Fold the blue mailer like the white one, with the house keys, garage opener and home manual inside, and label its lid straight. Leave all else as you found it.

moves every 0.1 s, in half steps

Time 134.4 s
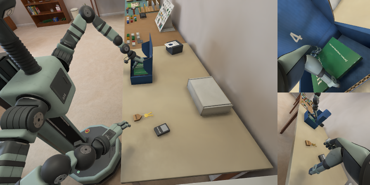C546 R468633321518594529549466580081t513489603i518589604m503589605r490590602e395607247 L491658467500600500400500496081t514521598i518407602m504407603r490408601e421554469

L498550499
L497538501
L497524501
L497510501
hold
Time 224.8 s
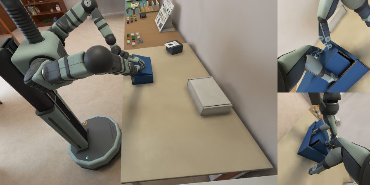C546 R483641430506598520529479593081t513489603i519589604m504590605r490590602e465553343 L486646453522598500402522504081t513509603i518416605m504414606r490410602e423545484

Li500507502m500501500
Li500507501m500499499
Ri501496501 L497496501t499495501m500497499
L485486503500502496500i499506501
R497504498i500498501 L470474504500502493500i499507502m500497500
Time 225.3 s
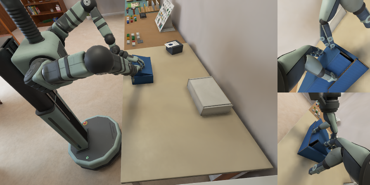C546 R483641430506598520529479593081t513489603i519584606m504590605r490590602e465553343 L485644454524597499403524505078t513507603i518422607m504412605r490410602e422544484

R493512500 L466462503501502494500i500496500
R492520502500502500500i499502499 L466456499t500502500i500490498
R492524502i499503499 L473450498500500500500t500504500i500489497
R494524503i500504499 L482450499499500502500t500504500i500493498
R495522501i500505498 L490468501i500496499
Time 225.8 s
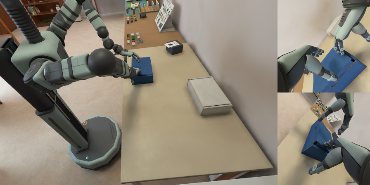C546 R481647430506598520530479593081t513489603i518587605m504590605r490590602e467557345 L478631453525597499403525505081t512510603i517412605m504410606r490410602e415534486

R496522500i500504498
R497520501i500503499
R497516501
Ri500500501
hold
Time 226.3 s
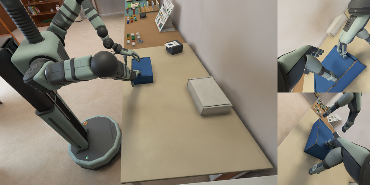C546 R481651430507598520530479593081t513489603i518590604m503590605r490590602e467560346 L478631454525597499403525505081t512510603i517412605m504410606r490410602e414533486

hold
Rm500499500
hold
hold
Rm500498501 L498498499
L500498500
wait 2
L497498501
hold
R502480492m500498501 L511496520500496500500t500498501i500503501m500504500r500504500
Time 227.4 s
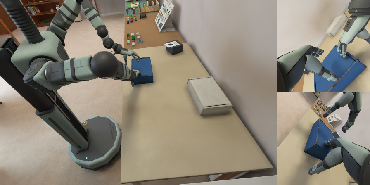C546 R481651430507598520530479593081t513489603i518589604m503590605r490590602e467560346 L478631454525597499403525505081t512510603i517412605m504410606r490410602e414533486

R509444477e483464465 L532492556499488497500t500494501i500507501m500507500r500508500
R509418461500500500500m500499500 L545490582500482493500t500491501i500510501m500510500r500510500
R501418443503498499500m500501499 L548490588500482493500t500489501i500509500m500511500r500511500
R494432427504498498500 L549490586501482494500m500511500r500511500
R486448416505500499500 L551488587501482494500t500495499i500505499m500511500r500511500
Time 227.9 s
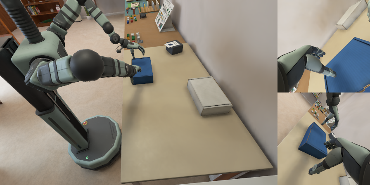C546 R482633417507597522529477593081t513489603i518589604m503589605r490590602e459549329 L490629474529596503405529491061t512498606i517424606m504424606r490424602e412536493

R482456411507498500500 L551488587501482494500t500496498i500507499m500511499r500511500
R480460410508498498500 L551490587501482494500t500493499i500510499m500505499r500505500
R479460412506498497500e420534394 L550490585501482494500t500491500i500504500m500505500r500505500
R480462415505498499500e413554399 L547490583501482494500t500495500i500504500m500503500
R481464422505500499500e413592410 L544490576501484494500t500496500i500503500
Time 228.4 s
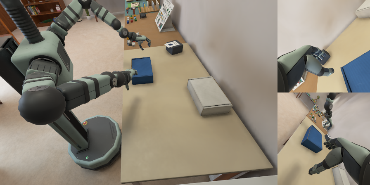C546 R478622393509595529527470591081t513489603i518589604m503589605r490590602e437556299 L505626498533594509409534476043t512489605i517433605m504435605r490435602e414542496

R482470432505500499500e423636433 L537492568501486494500t500496500
R483472442504498500500e446654462 L533492558501488494500t500494500i500503500m500502500
R487478451503498499500e465620489 L528496548500490496500t500499500i500501500m500501500
R492490465e480554498 L515498530t500496500i500502500
Re497510501 Lt500501500i501500500
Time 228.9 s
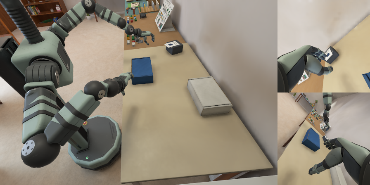C546 R474615380510594534526465590081t513489603i518589604m503589605r490590602e423589289 L514625512535593513413538467035t512485605i517437605m504437605r490436602e417548497

hold
Lt500501500i500499500
hold
hold
B504501500
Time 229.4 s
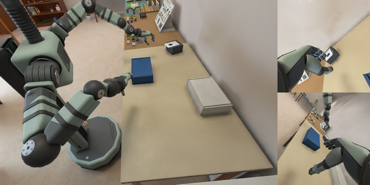C546 R475615379510594533526466590081t513489603i518589604m503589605r490590602e423589289 L514625512535593514413538468036t512485605i517436605m504437605r490436602e417548497

B513504500
B525508500
B536512500
R505502507499500502500 B543514501
B547515501
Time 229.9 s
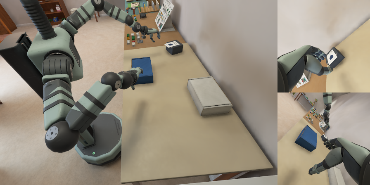C546 R489616391509594533526466590081t513489603i518589604m503589605r490590602e436588298 L528626524535593513413538467036t512485605i517436605m504437605r490436602e430548507

B547515501
B543514500
B537512500
B528509500
B517505500
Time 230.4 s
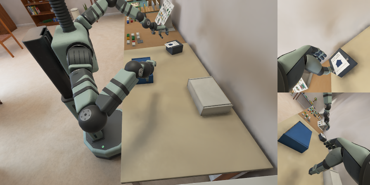C546 R507616404509594533526466590081t513489603i518589604m503589605r490590602e454589312 L546626537535593513413538467036t512485605i517436605m504437605r490436602e447548521

hold
hold
hold
hold
hold
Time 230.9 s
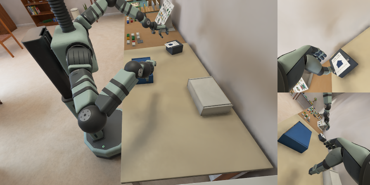C546 R506615403509594533526466590081t513489603i518589604m503589605r490590602e456589313 L545625536535592514413538467036t512485605i517436605m504437605r490436602e449548521

hold
hold
hold
L487516499505500487500
L480538498511500474500
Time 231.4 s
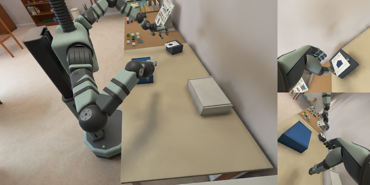C546 R507615403509594533526466590081t513489603i518589604m503589605r490590602e456589313 L544628536541590516416544469036t512485605i517436605m504437605r490436602e449549522

L478546499512500468500
L478544501510500467500
L478544501509500468500
L479546500511500469500
L486548501512500468500
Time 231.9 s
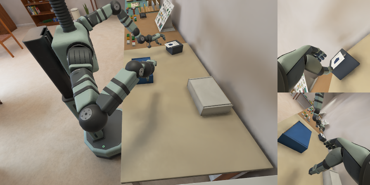C546 R507615404509594533526466590081t513489603i518589604m503589605r490590602e456589313 L540640536565571525433570475036t512485605i517436605m504437605r490436602e453561523

L497548505512500468500
L514548508511500469500
L528542512509500473500
L531526514505500484500
L529508514503500495500
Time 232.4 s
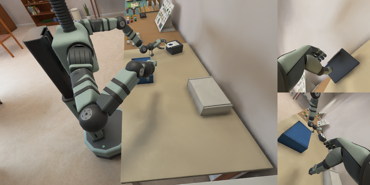C546 R507615404509594533526466590081t513489603i518589604m503589605r490590602e456589313 L547650539579553530450585481036t512485605i517436605m504437605r490436602e458585517

L527498513501500498500
L524498511
L514498508
hold
hold
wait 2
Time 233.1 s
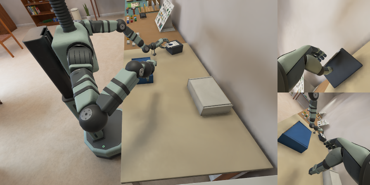C546 R507615404509594533526466590081t513489603i518589604m503589605r490590602e456589313 L551650541579553530450585482036t512485605i517436605m504437605r490436602e458589516

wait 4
Lt500496500i500503500m500503500r500503500
Lt500495500i500504500m500504500r500505500
Lt500495500i500504500m500504500
Lt500495500i500504500m500504500r500505500
Lt500496500i500504500m500504500r500505500
Lt500496500i500504500m500504500
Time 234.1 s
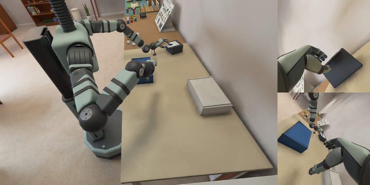C546 R507615404509594533526466590081t513489603i518589604m503589605r490590602e456589313 L551650541579553530450585482024t513478605i517442605m504443605r490443602e458589516

Lt500496500i500504500m500504500r500505500
Lt500496500i500504500m500504500r500505500
Lt500495500i500504500m500504500
Lt500495500i500504500m500504500r500505500
Lt500495500i500504500m500504500r500505500
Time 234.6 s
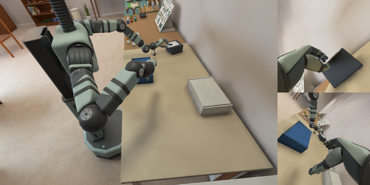C546 R507615404509594533526466590081t513489603i518589604m503589605r490590602e456589313 L551650541579553530450585482011t513472605i517448605m504449605r490449602e458589516

Lt500495500i500505500m500504500
Lt500495500i500505500m500504500r500505500
Lt500495500i500505500m500505500r500505500
Lt500495500i500505500m500505500
Lt500498499i500501500m499500500r499500500
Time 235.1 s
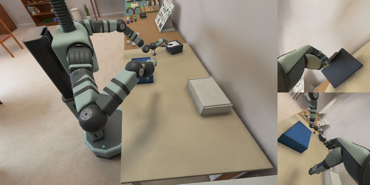C546 R507615404509594533526466590081t513489603i518589604m503589605r490590602e456589313 L551649541580553530450585482001t513468605i517454606m504454606r490455603e458589516

Lt501492497i500503498m500500499r500501499
Lt501488495i500505497m500502498r500502499
Lt501487495i500507497m500504498
hold
Li499508497r501503499
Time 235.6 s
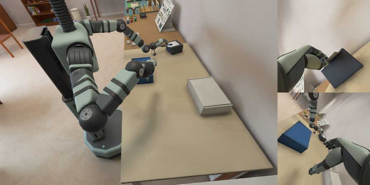C546 R507615404509594533526466590081t513489603i518589604m503589605r490590602e456589313 L551649541580553530450585482000t513464604i518454605m503453605r489455602e458589516

hold
Li499507497
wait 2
Le493510508
Le486516517
Le485522519
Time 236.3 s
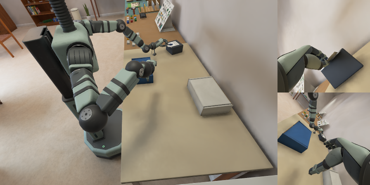C546 R507615404509594533526466590081t513489603i518589604m503589605r490590602e456589313 L551649541579553530450585482000t513464604i517454605m503454605r490455602e456591518

Le483526518
Le480528518
L491492499
L485480498
L474466492
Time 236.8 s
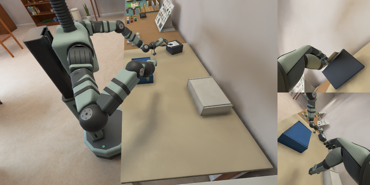C546 R507616404509594533526466590081t513489603i518589604m503589605r490590602e456589313 L550648541579553530450585482000t513464604i518454605m503454605r490456602e453592523

L468450488e492448526
L462442485t501492497m501504498
L460436486
L452436484500504500500
L444438481500508504500
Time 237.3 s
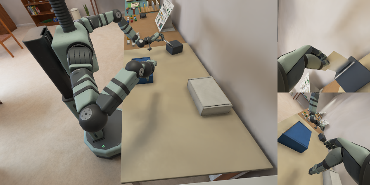C546 R507615404509594533526466590081t513489603i518589604m503589605r490590602e456589313 L540633537579553529450585482000t513463604i518455605m504454605r490458602e451573529

L433448480499516509500
L423462476498524515500
L421474477498530520500e468436511
L422482478498532520500
L425488477500532521500
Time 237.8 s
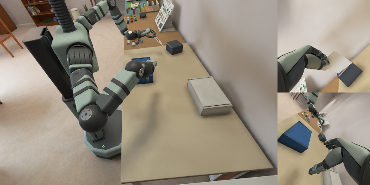C546 R507615404509594533526466590081t513489603i518589604m503589605r490590602e456589313 L520623530575565511435576493000t513463604i518455605m504454605r490458602e443554531

L427490478499532522500
L429490479499532522500e456452512
L427490478500532521500e449456517
L427490478502532520500e459458504
L428490477504532521500e469454489
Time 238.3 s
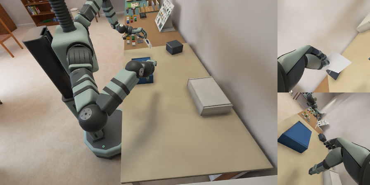C546 R507615404509594533526466590081t513489603i518589604m503589605r490590602e456589313 L500621523561579491423562514000t513463604i518455605m504454605r490458602e431540534

L428490477507532520500
L428490477509530521500
L430490478509530521500
L430490478509532521500
L428490477507532520500
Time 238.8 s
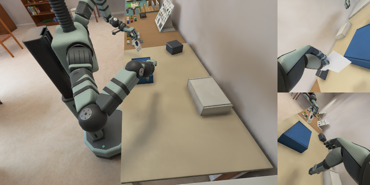C546 R507615404509594533526466590081t513489603i518589604m503589605r490590602e456588313 L480618517540590482420544541000t513463604i518455605m504454605r490458602e425528527

L429490475507530520500
L447494483505522515500
L476496493503510506500
Lt500494498
Lt500496499i500505499
